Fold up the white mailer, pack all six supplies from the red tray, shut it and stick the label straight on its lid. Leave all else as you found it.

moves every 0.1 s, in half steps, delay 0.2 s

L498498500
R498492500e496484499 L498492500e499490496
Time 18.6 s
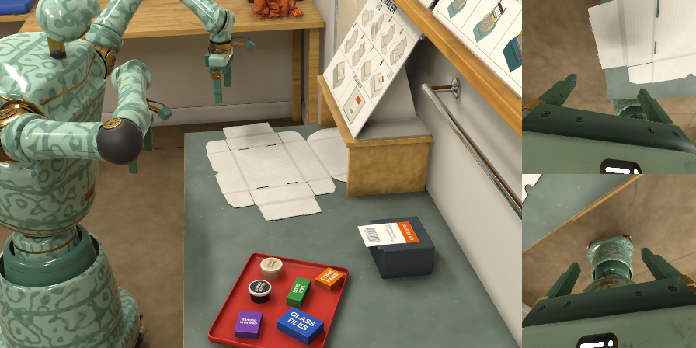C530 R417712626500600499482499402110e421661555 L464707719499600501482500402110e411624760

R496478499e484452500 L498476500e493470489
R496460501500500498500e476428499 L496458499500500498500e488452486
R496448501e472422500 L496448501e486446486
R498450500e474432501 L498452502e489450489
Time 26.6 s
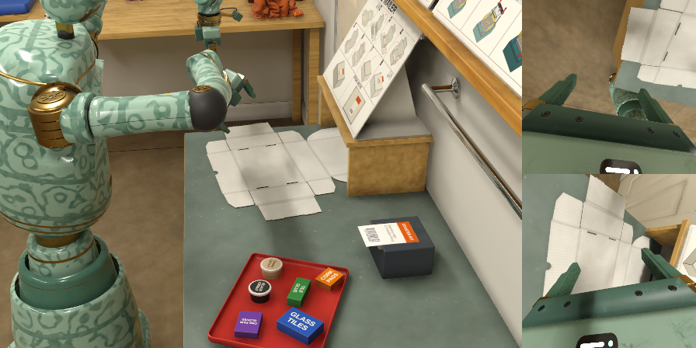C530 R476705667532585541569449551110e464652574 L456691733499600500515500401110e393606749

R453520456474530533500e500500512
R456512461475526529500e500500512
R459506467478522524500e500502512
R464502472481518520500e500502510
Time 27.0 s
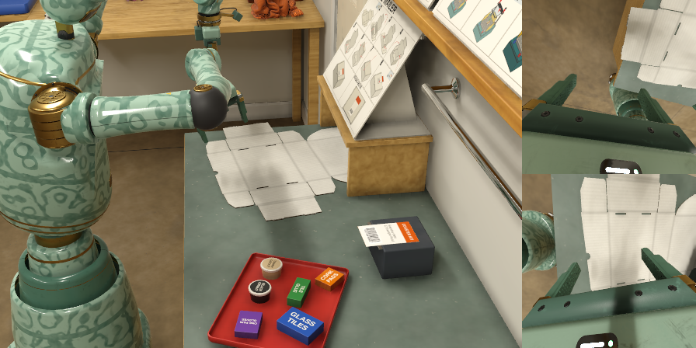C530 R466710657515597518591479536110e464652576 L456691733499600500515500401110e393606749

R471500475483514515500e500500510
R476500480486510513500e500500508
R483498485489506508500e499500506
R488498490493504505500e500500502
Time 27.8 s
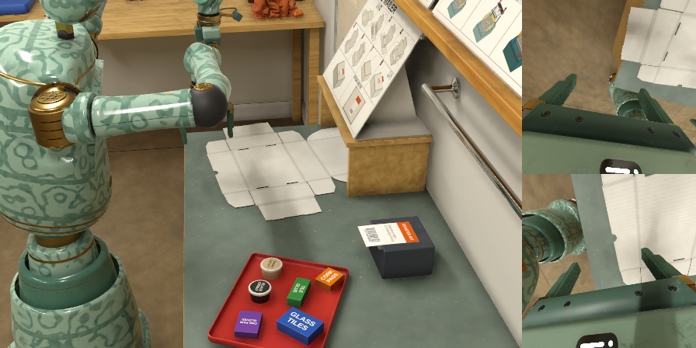C530 R458710649500600500597500524110e464653578 L456691733499600500515500401110e393606749

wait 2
L497498505500498498500
L494494513500496498500
L492492524497492496500
L488490533497488494500
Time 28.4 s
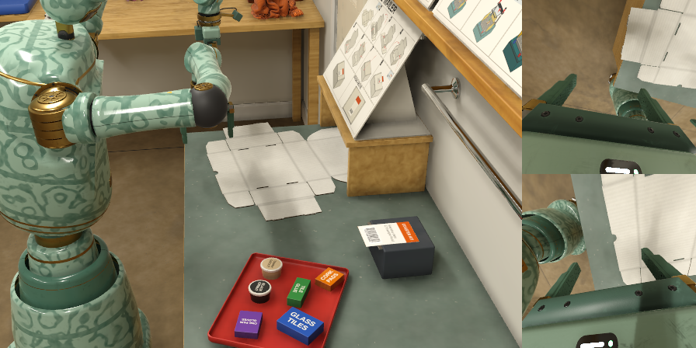C530 R458710649500600500597500524110e464653578 L456691734500600500516500401110e391606750

L485488539497484493500
L480490544494482491500
L476492547490480490500
L472498548488478488500
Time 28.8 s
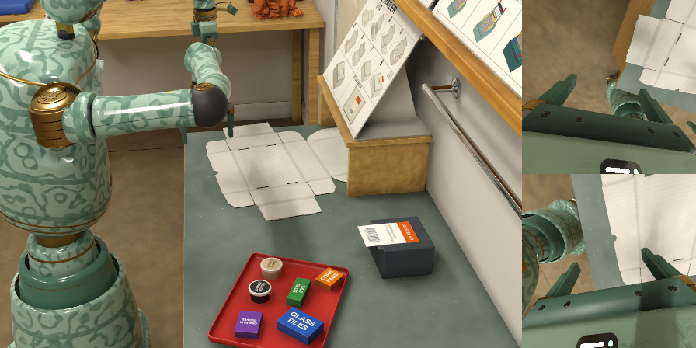C530 R458710650500600500597500524110e464653578 L453689741504600497525496403110e382608755

L470504544486478488500
L470512536484478489500
L475520527482478489500e441556533
L478528514478482490500e445570535
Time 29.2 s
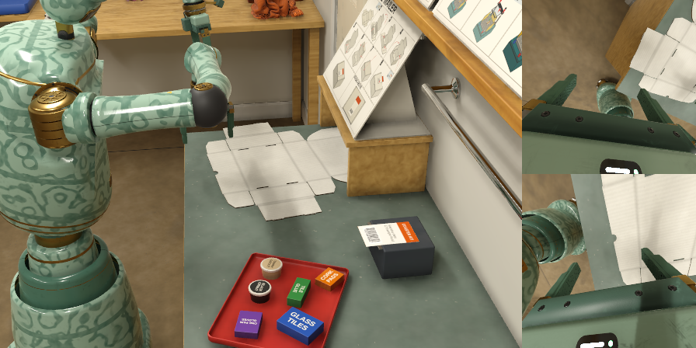C530 R458710650500600500597500524110e464653578 L447689751514598488540484410110e368616762

L486536501473486489500e458584534
L495544483472488491500e467588531
L502548469471488495500e485596527
L510548455470490502500e504598524
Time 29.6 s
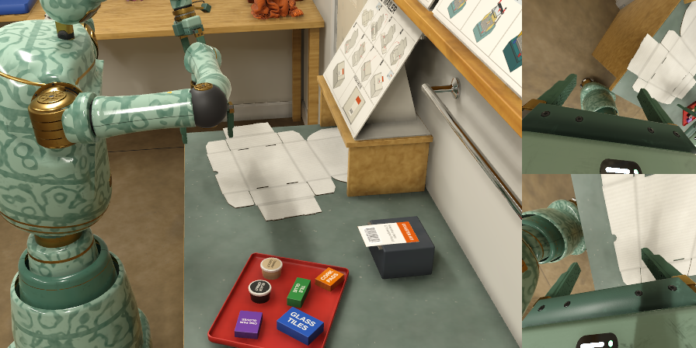C530 R458710650500600500597500524110e464653578 L444696753525593473549464420110e358634770

L518546442471496506500e522598518
L525544426473502507500e539590511
L532538413477506508500e554584508
L535528404483512509500e569568501
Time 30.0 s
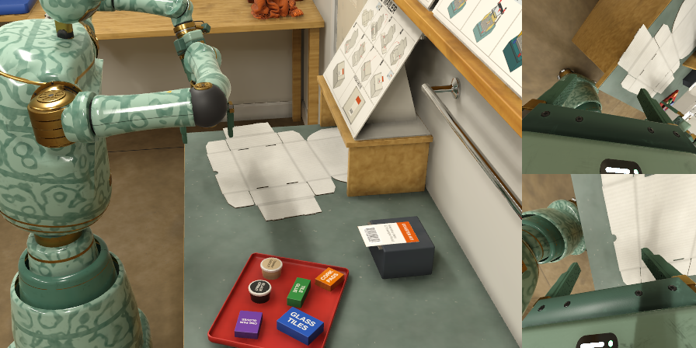C530 R457710650500600500597500524110e464653578 L447707742526585454553448433110e362654774

L538516397489518508500e584552494
L535508396496520509500e595538486
L531504396501522508500e596520482
L527498403507524507500e598500478
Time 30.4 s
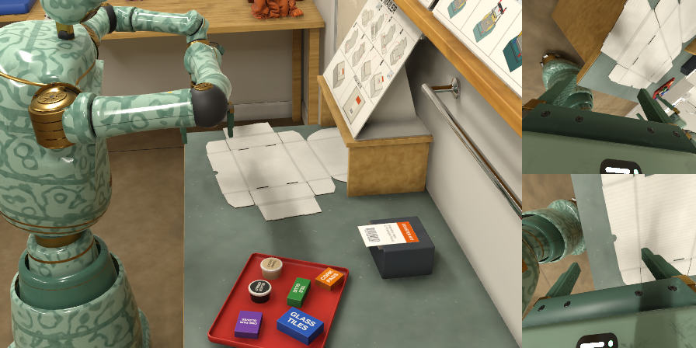C530 R458710650500600500597500524110e464653578 L454713721514581443550445434110e380667773

L523494414513524506500e596484472
L519490427521522504500e591470467
L515488440525520501500e583460464
L513488453528518499500e574452462
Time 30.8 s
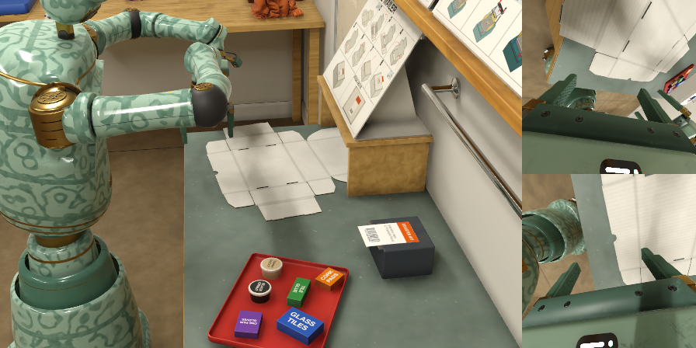C530 R458710650500600500597500524110e464653578 L460712701500585448540453422110e401664766

L514490465530514498500e564446462
L512488477532512498500e552442464
L512486488532510496500e544442463
L511486496529506494500e534446465
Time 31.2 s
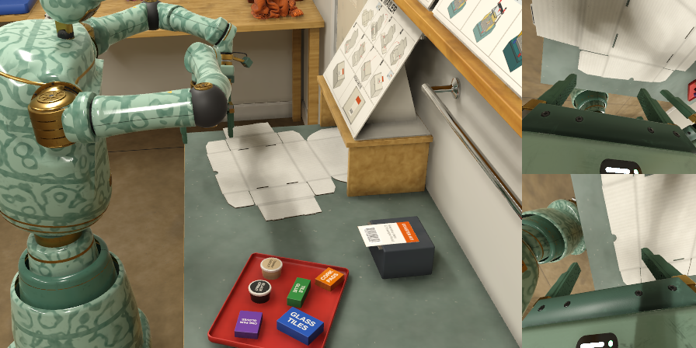C530 R458710650500600500597500524110e464653578 L464710692494595468530471409110e415653758

L511486502525504493500e525450469
L509486504523504494500e519456472
L509488504520502496500e516462475
L507488505516500497500e510468480
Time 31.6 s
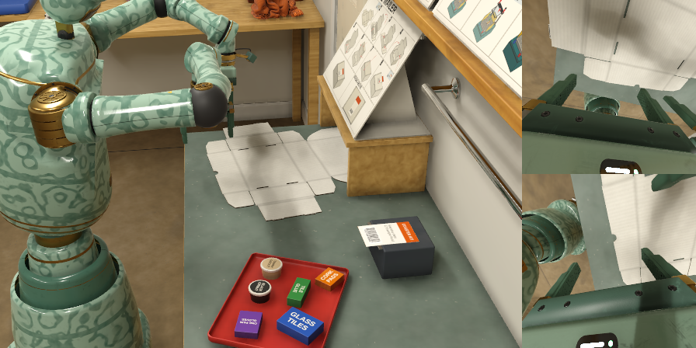C530 R458710649500600500597500524110e464653578 L466708692497599489524490404110e421642751

L505492505509500496500
L502494502506502497500
L500498500
L498500500500500500500
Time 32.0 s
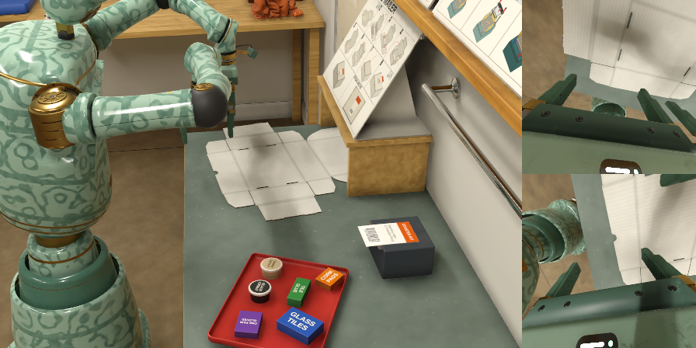C530 R458710649500600500597500524110e464653578 L468706693500600499524499403110e423638748

L498500500
hold
hold
hold
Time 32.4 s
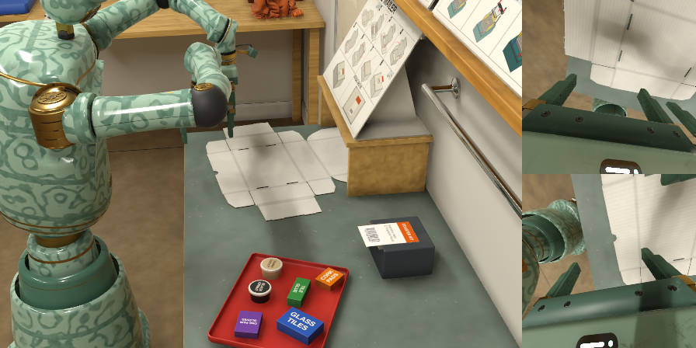C530 R458710649500600500597500524110e464653578 L468706693500600500523500403110e423638748

L498498498
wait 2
R498510500500500500479 L521508494500500500494
R498520500500500500460 L544518486500500500484
R500530498500500500463 L565528478
R500536498500500500460 L577532475500500500490
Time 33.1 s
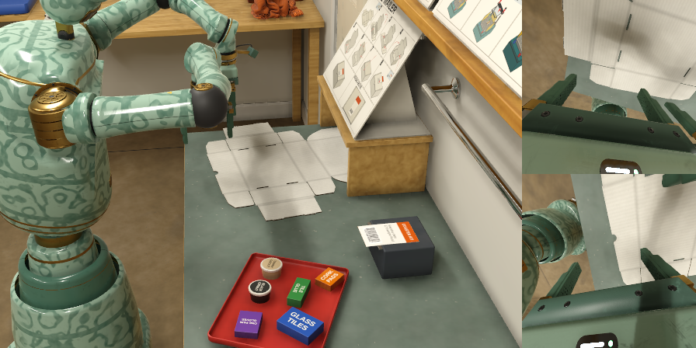C530 R457712650500600500597500524077e464654579 L471707692500600500523500403096e426639745

R498538500500500500465 L582534472
R498536500500502500470 L584536472500500498490
R500530500 L584536472
R500524500 L582536472500500498494
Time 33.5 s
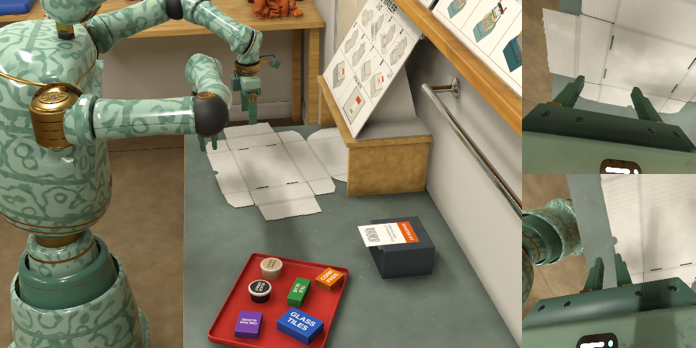C530 R457719650500600500597500524005e464660579 L488714686499600500523500403074e437646732

R500512500 L571530476
L554522484
L529512491
L509504496
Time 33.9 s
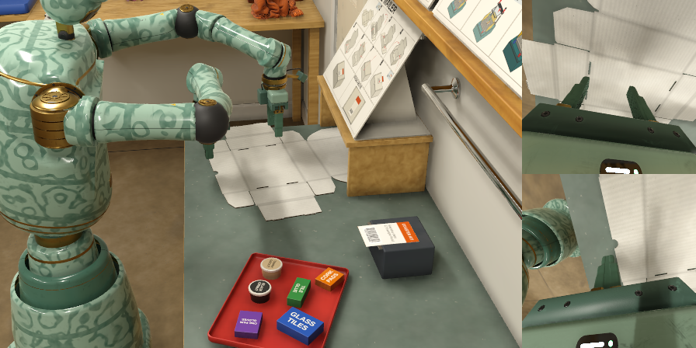C530 R458724649500600500597500523000e464662579 L504721681498600500523500403068e444654717

hold
hold
R496520499 L500512500
R493538497 L498528502
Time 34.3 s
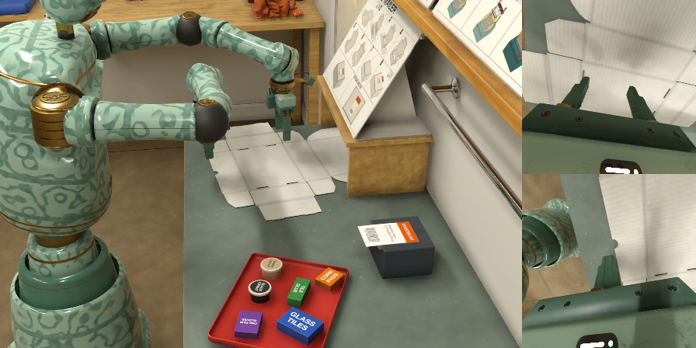C530 R458724650500600500597500523000e464662579 L506723680499600500523500403068e444655715

R494542499 L498544502
R498534500 L499548504
R498526500 L498544502
R498520498 L500536500
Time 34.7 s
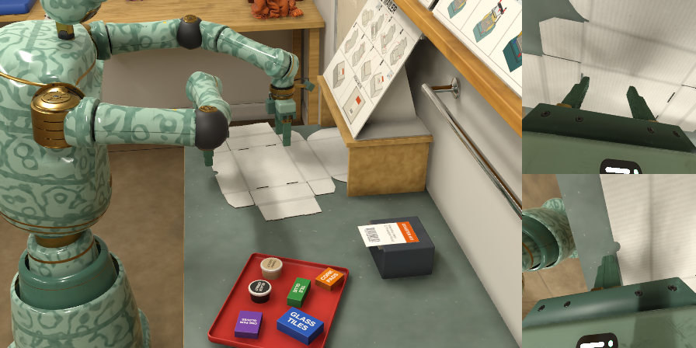C530 R457731649500600500597500523000e463668579 L506730681499600500523500403068e444660715

R500514500 L500528498
R500510500 L500520498
L498514500
L498512502
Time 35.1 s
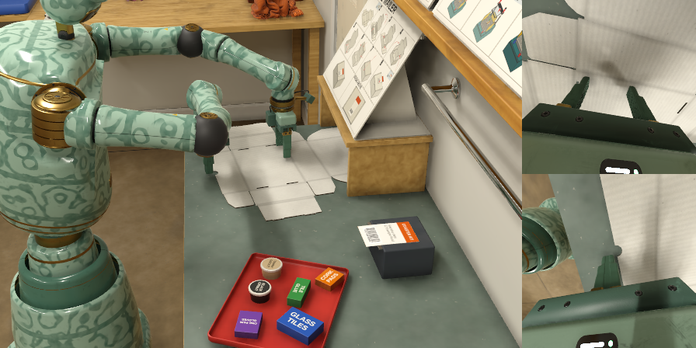C530 R457735649500600500597500523000e463671579 L506737681500600500523500403068e444664713

hold
hold
hold
hold
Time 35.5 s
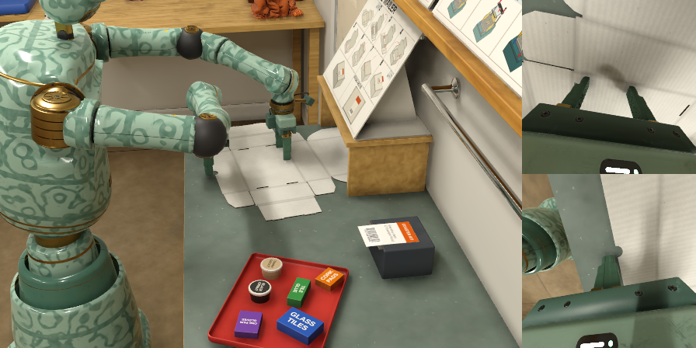C530 R457736649500600500597500523000e463671579 L506738681500600501523501403068e444664713

R500504500
R500506500 L498508500
hold
hold
R500500500
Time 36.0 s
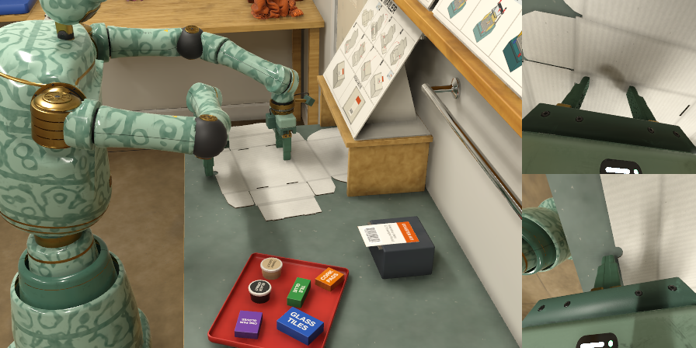C530 R457737649500600500597500523000e463671579 L506738681500600501523501403068e444664713

hold
hold
R500504500
R500506500
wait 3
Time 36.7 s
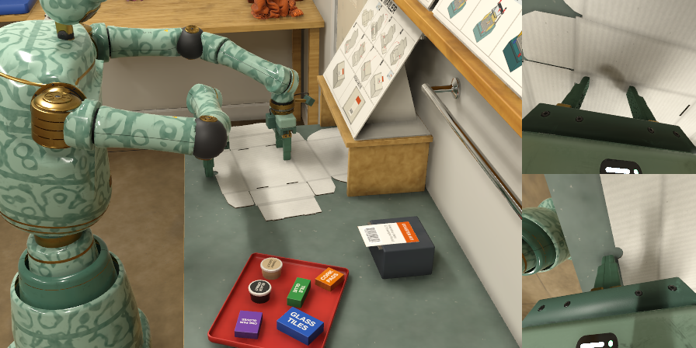C530 R457737649500600500597500523000e462672579 L506738681500600501523501403068e444664713

R500504502
R500506502
R500506500
hold
hold
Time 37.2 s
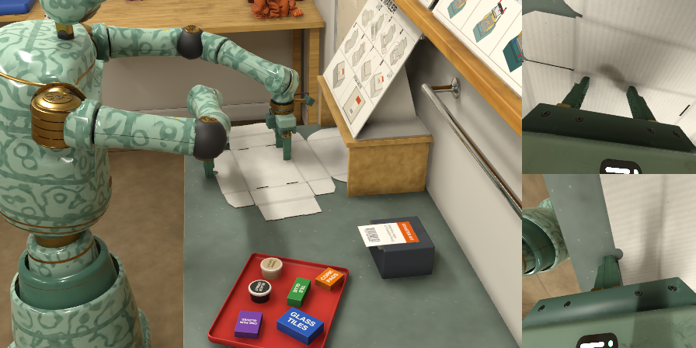C530 R457738649500600500597500523000e462672579 L506738681500600501523501403068e444664713

R507502503 L498516502
R513502504500502500500 L498524502
R518500507 L498526502
R518500507
R515500505
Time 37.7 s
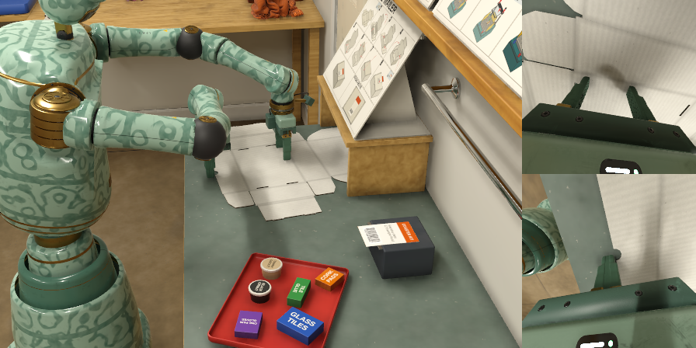C530 R458738650500600500597500522000e462672580 L506738681500600501523501403068e444665713

hold
L498526500
hold
hold
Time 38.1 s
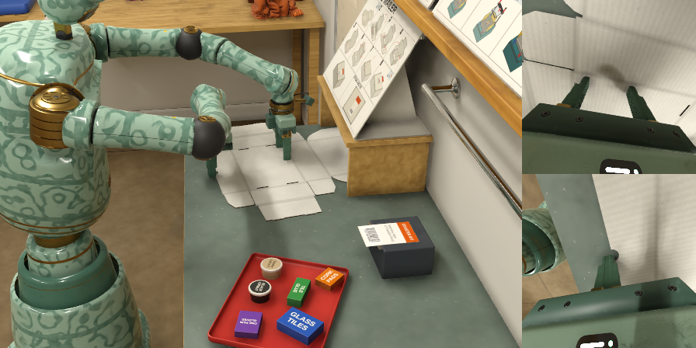C530 R458738650499600499598502522000e462673580 L506738681500600501523501403068e444665713

R513498504503500495500
R511496504502500491500
R511492506505500483500e499500494
R513488506507500474500
R513484506508500466500
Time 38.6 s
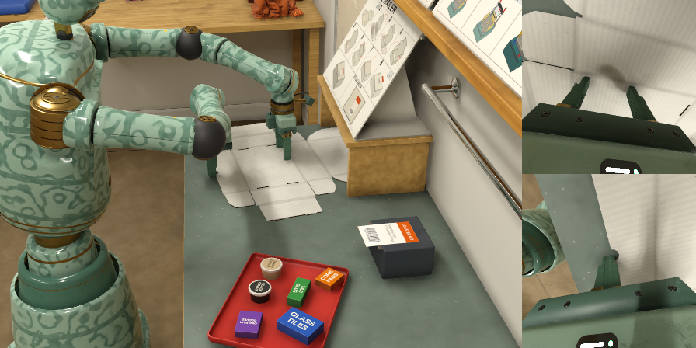C530 R459737650504600500597496522000e462672579 L506738681500600501523501403068e444665713

R515478505509500464500
R518472507512498467500
R522466506515496471500
R530464509518496478500
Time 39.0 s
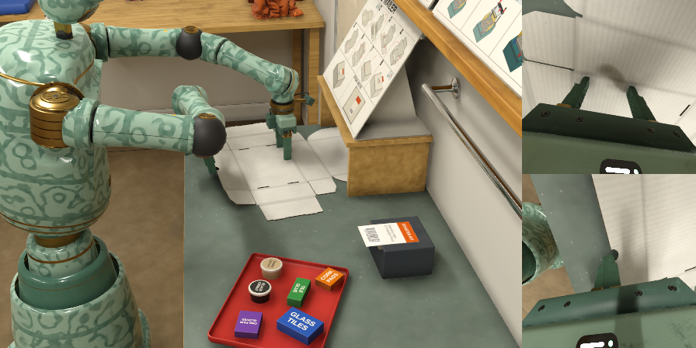C530 R460733650527596507594473522000e463670578 L507738681500600501523501403068e444665713

R538462509522494486500
R547466512523492494500
R553472512524490499500
R559480513525490503500
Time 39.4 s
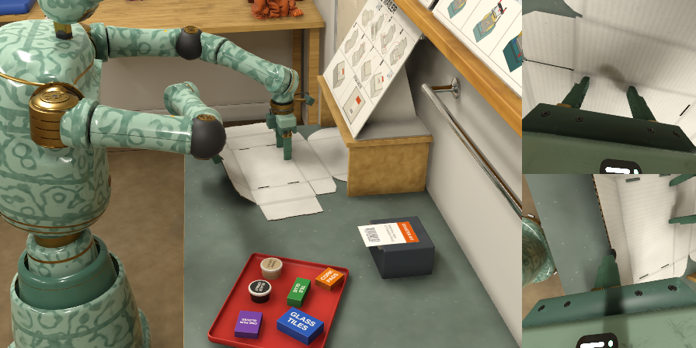C530 R465726652535591522590461521000e463669570 L507738681501600501523501403068e444665712

R563488513525490503500
R563496513523490504500
R563504513519492505500
R561514511513496506500
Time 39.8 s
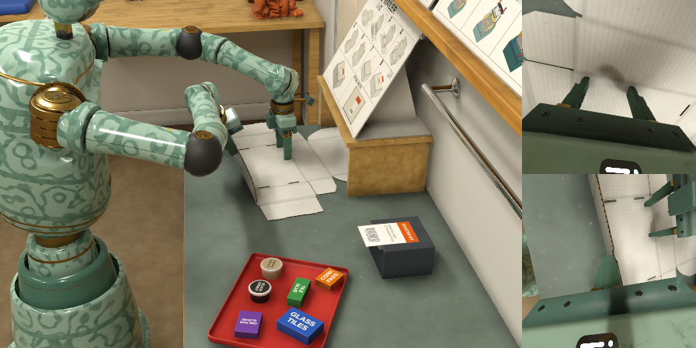C530 R476723655528587541590461521000e460674561 L507738681501600501524501403068e444665713

R554524508507498505500
R546530508
R540532507
R532530506
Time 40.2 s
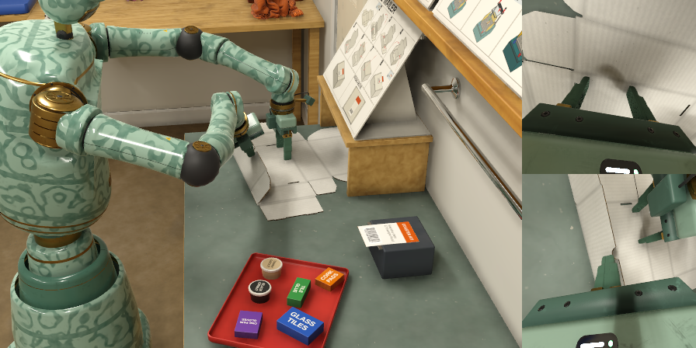C530 R486727657523585547591463522000e459679561 L507738681501600501524501403068e444665713

R527532505500502498500
R523530504
hold
hold
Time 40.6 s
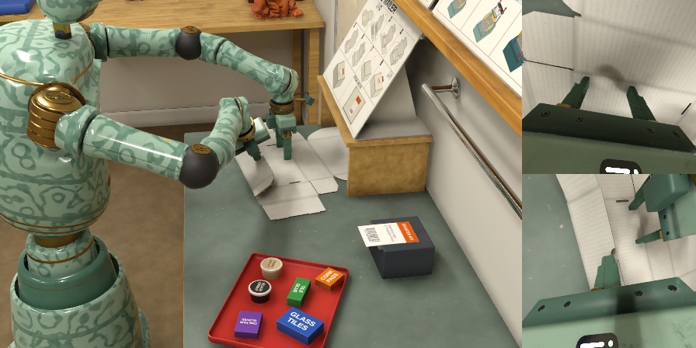C530 R489730657524584548590462521000e459680562 L507738681501600501523501403068e444665712

hold
hold
hold
R514518501
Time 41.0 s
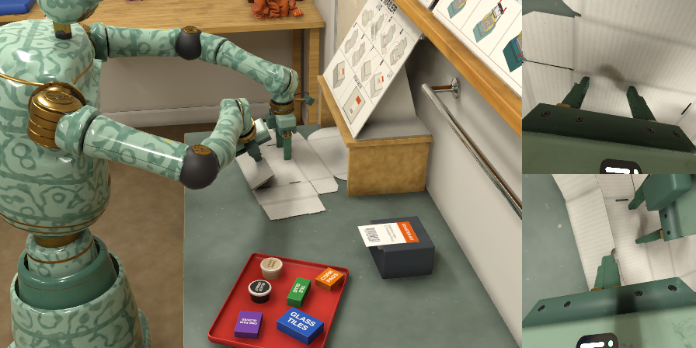C530 R489730658524584548590463521000e459681562 L507738681501600501523501403068e444665712

hold
hold
hold
hold
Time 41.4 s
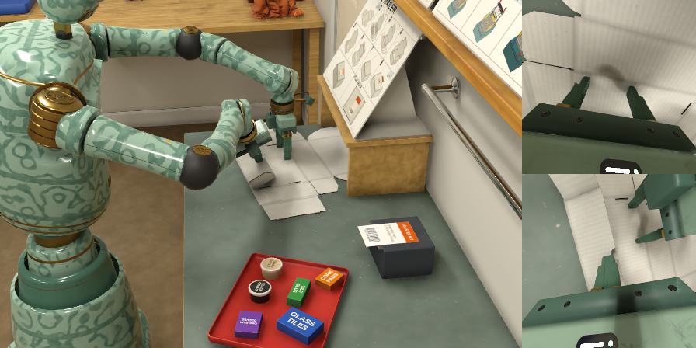C530 R490731658524585548590463521000e459681563 L507738681501600501523501403068e444665713

hold
hold
hold
hold
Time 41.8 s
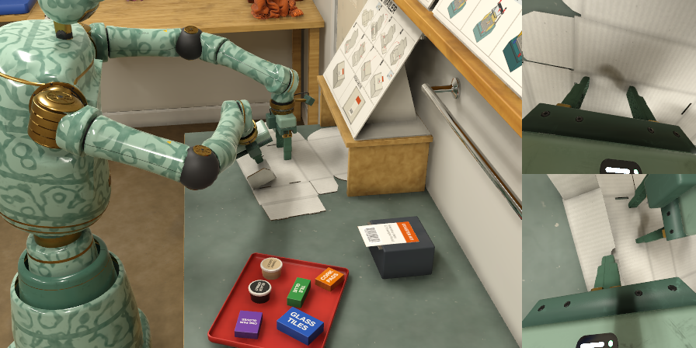C530 R490732658524585548590463521000e459681563 L507738681501600501523501403068e444665713

hold
R489480496489504504500
R466456490478506510500
R445456488470506516500
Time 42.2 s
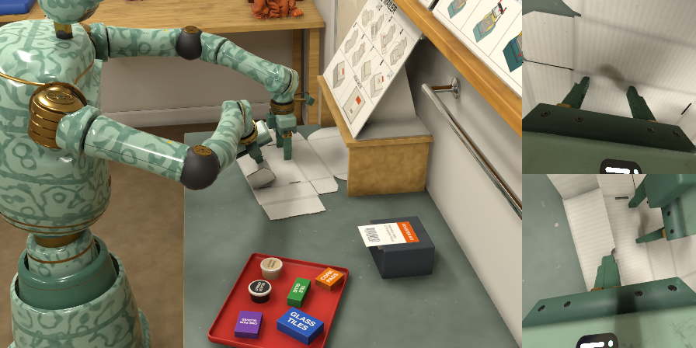C530 R489730657523586545591465521000e460679563 L507738681501600501523501403068e444665713

R435468488469506520500
R441486489473506519500
R451502489479504516500
R457508490480502514500
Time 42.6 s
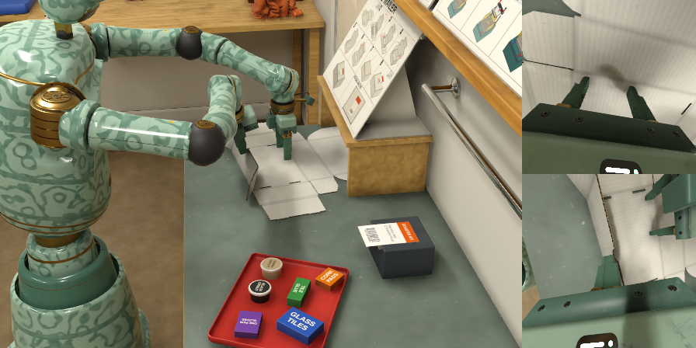C530 R477723654514596525596480522000e463667569 L507738681500600501523501403068e444665713

R463504487482504514525
R492482459486528513500
R526458430490552512529 L494518501
R540452419494566511500 L481484508e494476532
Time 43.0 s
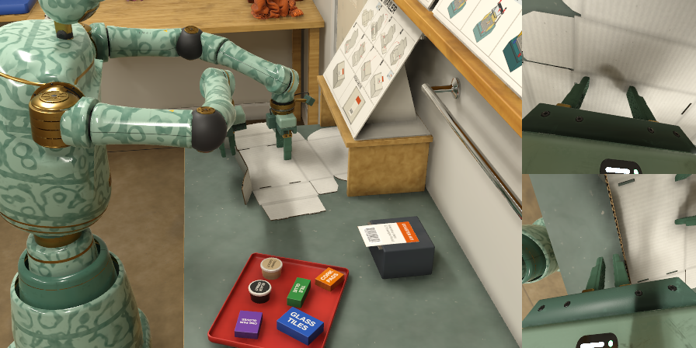C530 R470722649507599513599491514025e463662571 L507738681500600501523501403068e444665712

R533460429496570511503 L467442518
R517474450500572508500 L464404525
R506490468503574507503 L460400524498498500497
R504502477506576509500 L446420524498484498500
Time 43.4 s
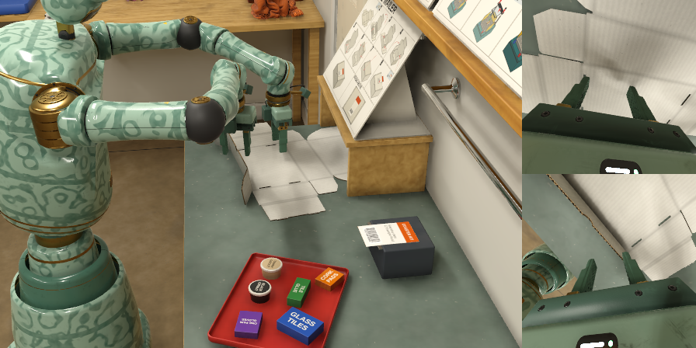C530 R477713635505600508593498464048e462651561 L502727684500600500523500403068e442655722

R505506481506576509503 L428444526495468497500
R503504481507574507500 L411472525491450494500
R503502481507574505503 L400494523488436492500
R502504479507574507500 L394506520489432494500
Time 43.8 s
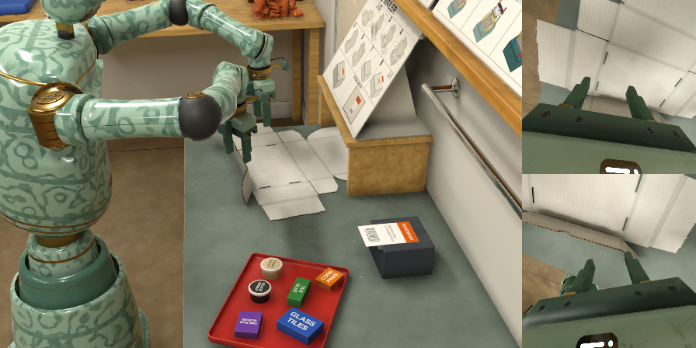C530 R477714630505599510559505419054e460648556 L487715689505600497544495410065e432644739

R503504481507574507503 L398510519489434494500
R503504481507574507500 L412508517491442494500
R503504481507574507503 L431506513491454496500
R504504479507574507500 L461504507496474499500e477488517
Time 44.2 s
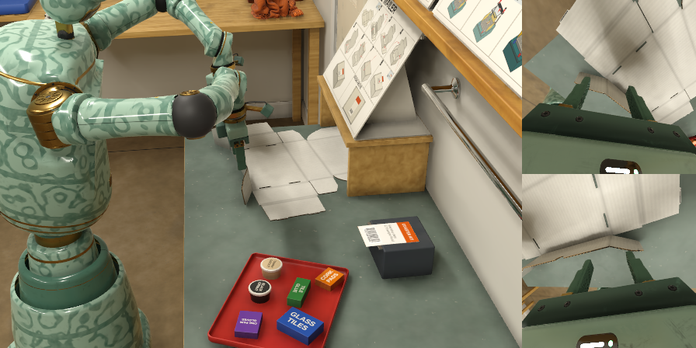C530 R478715626508599512506511401060e459645552 L467716693514599494580485441065e419640753

R504504479507572507500 Le494494503
R503504483507562505500
R502502487505548503500 L498500500
R499502494503526504500
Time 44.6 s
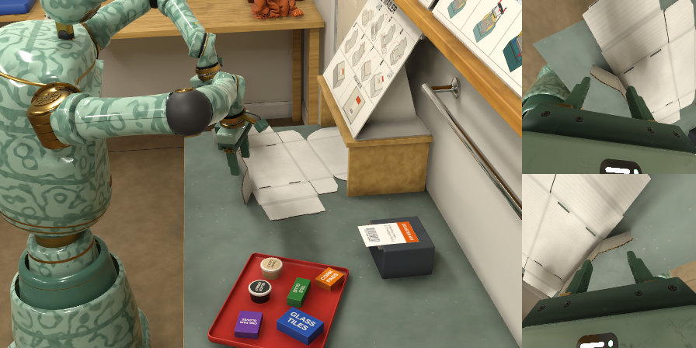C530 R479716622511599513455516412063e457642548 L462716694516599494586483451065e416640756

hold
R500500498500502500500
hold
R498500500
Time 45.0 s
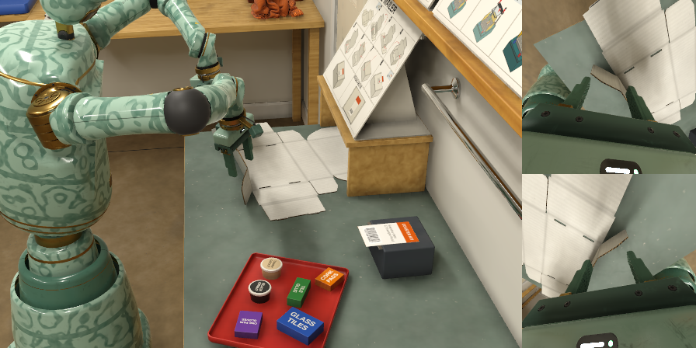C530 R479716621511599513444517419063e457642548 L462716694515599494586484451065e416640756

R500502500500498500511 L500502498500500500517
R504516499502496498500 L503516495500496498500
R507530497501494496505 L506530491501492496500
R508542499501494496500 L509542494501494496500
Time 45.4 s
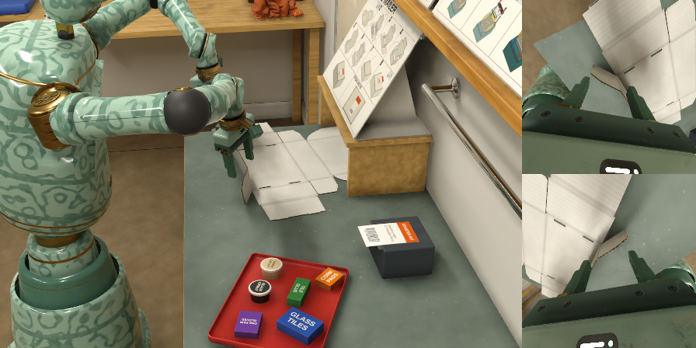C530 R479717621512598513445517418074e457643547 L462718694516599494586483452082e416640755

R510544500 L510544500
R509540502 L509540502
R507530503500500500474 L507534503500500498473
R507520503 L509536504
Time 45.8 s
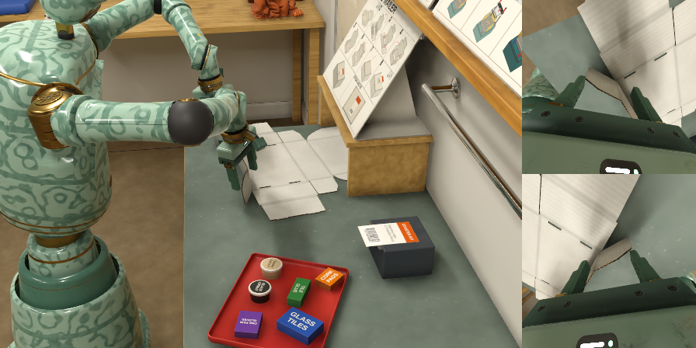C530 R481726621513598514448519417073e458649548 L464724693517598495587482454082e419644753

hold
hold
R506500501500500500482 L513530502495502495475
R512498498 L518528507
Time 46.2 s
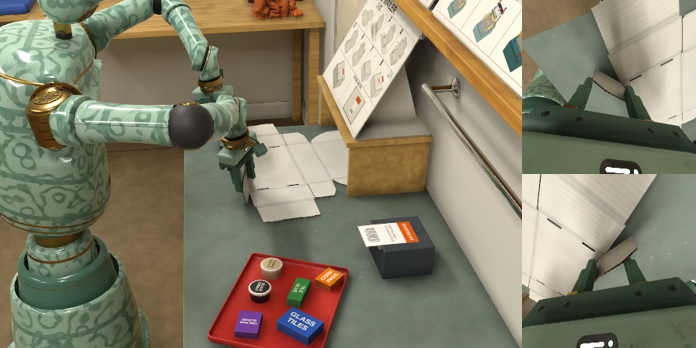C530 R481729621513598514448519417047e459650549 L463725694516599497588485454057e420644753

R520498496500500500488 L521522512495500495483
R526496495 L526520518
R528494495500500500491 L528514521497500496490
R533494494500500500494 L529512525
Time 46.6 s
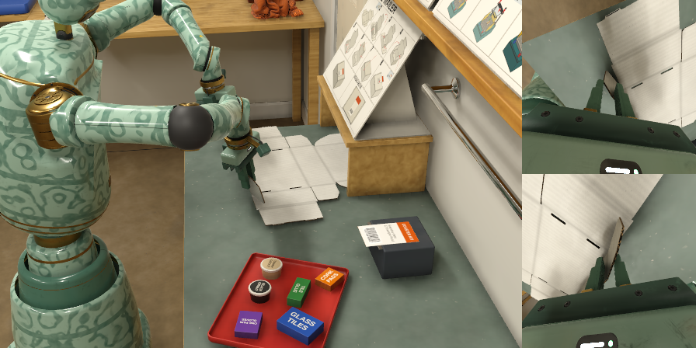C530 R484728620513598514448519417017e458650548 L466726696517598495587483454020e419645754

R535494493498500500497 L529506525500502498493
R534490498498500500495 L531500523
R532488508500496498491 L533496514502504500495
R532494516491478494500 L541498502510522498495
